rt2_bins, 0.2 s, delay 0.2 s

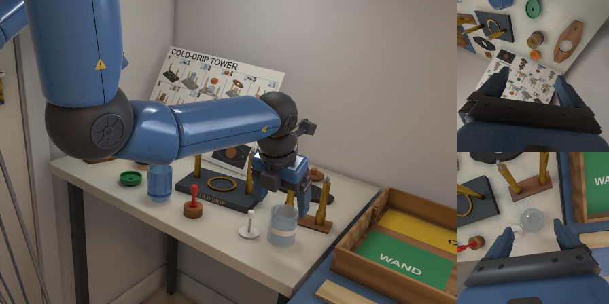R 491 -309 106, 40 0 -92, 0 -100 0, 82. L 533 226 266, 38 -34 -86, 4 94 -35, 94. Base. Camera -223 -608 540, 78 48 -40, 55 -83 8

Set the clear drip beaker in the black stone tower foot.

0 132 128 119 128 128 128 33 128 128 128 128 128 128 0 128 128 128
